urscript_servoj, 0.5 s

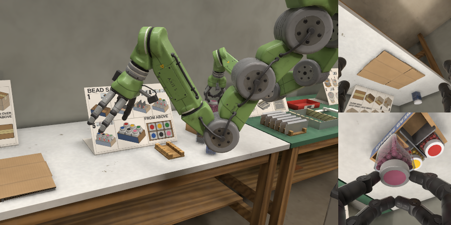R joints 8 22 21 72 122 120 90, 634 -344 193, 24 -32 -92, 80 60 0, 36, tips 19 -25 147, 18 27 146, -18 6 141, -18 -6 141. L joints 37 38 -28 135 107 165 2, 477 487 302, 39 25 -89, -41 91 8, 126, tips 18 74 147, 18 -74 147, -18 -74 147, -18 74 147. Torso joints 847. Base. Camera -175 1023 594, 60 -74 -30, -76 -64 7
servoj([0.1370, 0.3843, 0.3593, 1.2624, 2.1378, 2.1006, 1.5650]) # right
rq_move(182) # right
set_thumb([0.019, -0.025, 0.147]) # right
set_index([0.018, 0.027, 0.146]) # right
set_middle([-0.018, 0.006, 0.141]) # right
set_ring([-0.018, -0.006, 0.141]) # right
servoj([0.6497, 0.6705, -0.4830, 2.3604, 1.8626, 2.8862, 0.0343]) # left
rq_move(0) # left
set_thumb([0.018, 0.074, 0.147]) # left
set_index([0.018, -0.074, 0.147]) # left
set_middle([-0.018, -0.074, 0.147]) # left
set_ring([-0.018, 0.074, 0.147]) # left
set_torso([0.847])
set_base([0.000, 0.000, 0.0000])

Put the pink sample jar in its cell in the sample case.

servoj([0.2481, 0.4942, 0.2765, 1.1517, 2.2551, 1.9475, 1.5784]) # right
rq_move(212) # right
set_thumb([0.019, -0.007, 0.141]) # right
set_index([0.018, 0.001, 0.138]) # right
set_middle([-0.018, 0.001, 0.139]) # right
set_ring([-0.018, -0.002, 0.139]) # right
servoj([0.6509, 0.6723, -0.4858, 2.3616, 1.8592, 2.8903, 0.0298]) # left
set_base([0.000, 0.000, 0.0001])
